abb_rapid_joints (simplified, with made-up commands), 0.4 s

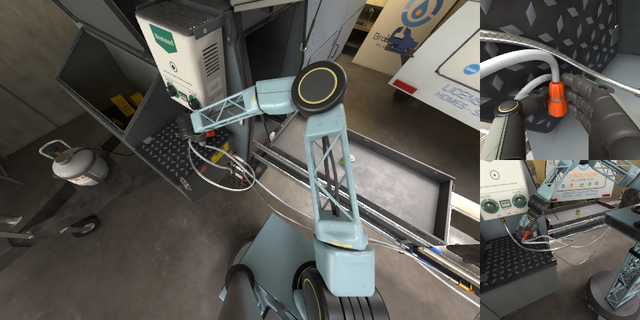R joints -37 59 59 99 79 -58 -88, 337 777 1147, 42 39 -82, 52 64 56, 22, tips 0 -27 175, 30 9 178, 0 18 177, -30 23 178. Torso joints 718. Base. Camera -6 244 1853, 41 31 -86, 61 -80 0
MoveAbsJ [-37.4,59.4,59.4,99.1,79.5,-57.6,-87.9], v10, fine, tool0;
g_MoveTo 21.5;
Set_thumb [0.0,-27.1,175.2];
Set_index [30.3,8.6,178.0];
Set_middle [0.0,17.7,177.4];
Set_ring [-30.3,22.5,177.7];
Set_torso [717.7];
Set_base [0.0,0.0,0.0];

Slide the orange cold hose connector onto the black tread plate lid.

MoveAbsJ [-36.7,62.1,61.9,95.4,87.7,-55.0,-103.9], v80, fine, tool0;
g_MoveTo 2.6;
Set_thumb [0.0,-13.8,171.1];
Set_index [30.3,1.3,174.9];
Set_middle [0.0,11.8,175.3];
Set_ring [-30.3,15.8,175.9];
